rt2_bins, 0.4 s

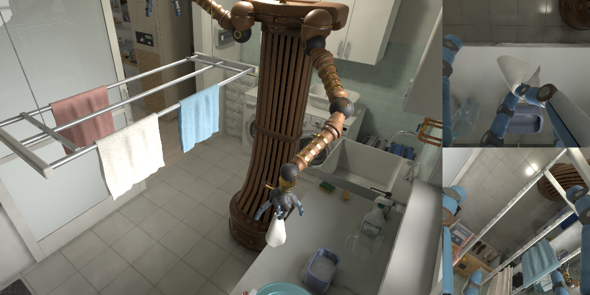R 516 -478 1922, 0 0 -100, 0 100 0, 195, tips 0 -110 179, 109 0 179, 0 109 179, -109 0 179. L 733 460 1109, 0 -4 -100, -70 -71 3, 0, tips 0 11 180, 115 0 177, 0 -7 180, -116 0 177. Camera 1679 827 2177, -65 -51 -56, -61 79 0

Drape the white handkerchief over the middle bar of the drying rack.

0 128 128 128 128 128 128 0 128 128 128 128 128 128 128 128 128 128 128 128 135 103 199 101 134 148 255 128 128 128 128 128 128 128 128 128 128 128 128
